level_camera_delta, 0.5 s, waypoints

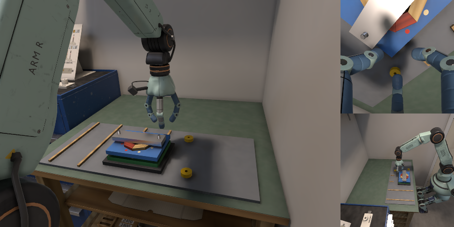R -37 303 633, 0 100 -3, 6 3 100, 48, tips 0 -31 147, 28 16 147, -27 16 147. Base. Camera 417, -2 41 91, 100 4 0

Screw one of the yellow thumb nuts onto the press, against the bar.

R583553534503468501490t500502499i498498499m502498499 B500500500
